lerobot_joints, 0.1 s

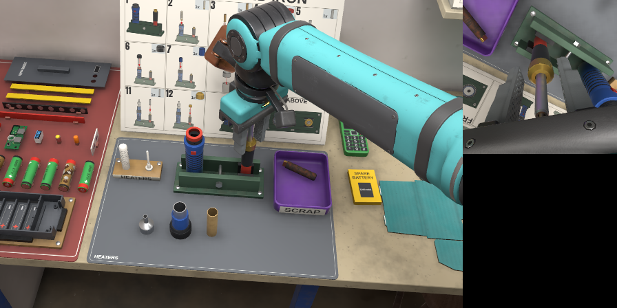R joints 4 8 96 0 76 -9, 732 -44 125, 0 1 -100, -9 100 1, 37. Camera 291 373 814, 49 -42 -77, -60 -80 5
{"j1.pos": 3.9, "j2.pos": 7.9, "j3.pos": 96.1, "j4.pos": 0.3, "j5.pos": 75.7, "j6.pos": -9.0, "grip.pos": 33}

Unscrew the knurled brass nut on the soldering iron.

{"j1.pos": 3.7, "j2.pos": 8.0, "j3.pos": 96.1, "j4.pos": -0.1, "j5.pos": 75.9, "j6.pos": -8.7, "grip.pos": 13}
